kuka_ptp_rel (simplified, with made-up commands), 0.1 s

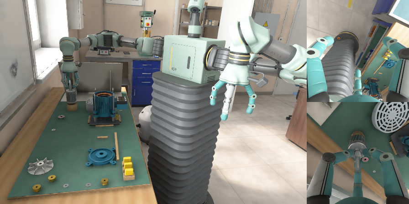R joints 100 70 -106 80 -116 100 77, 475 -532 170, 0 0 -100, 14 99 0, 24, tips 0 -19 147, 18 10 147, -18 10 147. L joints 104 80 -77 121 -130 144 7, 334 411 317, 0 0 -100, 94 33 0, 120, tips 0 68 146, 59 -33 147, -58 -34 147. Torso joints 454. Base. Camera 966 714 576, -64 -67 -36, -74 67 6

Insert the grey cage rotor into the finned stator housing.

R: GRIP(15.5)
R: SET_thumb({thumb_x 0.0, thumb_y 1.3, thumb_z 0.0})
R: SET_index({index_x -0.9, index_y -0.5, index_z 0.1})
R: SET_middle({middle_x 0.9, middle_y -0.5, middle_z 0.0})
L: GRIP(120.1)
